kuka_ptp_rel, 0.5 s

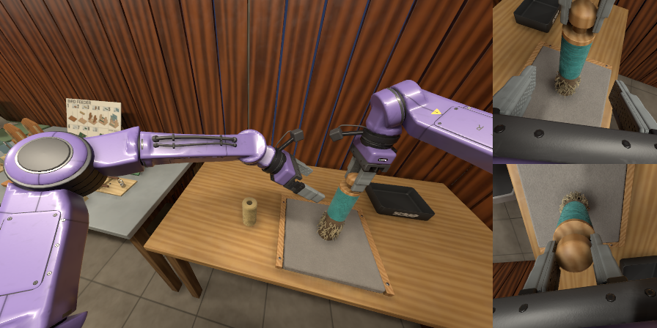R joints 134 46 65 90 77 122 -92, 508 -249 307, 0 0 -100, 100 0 0, 40. L joints 125 22 66 96 -11 -34 142, 494 -133 297, 8 -84 -54, -99 -10 0, 94. Torso joints 614. Base. Camera 136 6 624, 79 11 -61, 13 -99 0

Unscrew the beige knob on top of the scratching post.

R: PTP_REL {A1 1.77, A2 -0.48, A3 -2.05, A4 -0.08, A5 1.88, A6 -1.06, A7 -48.10}
R: GRIP(0.8)
L: PTP_REL {A1 -0.64, A2 0.30, A3 0.92, A4 0.04, A5 -1.78, A6 -0.31, A7 1.51}
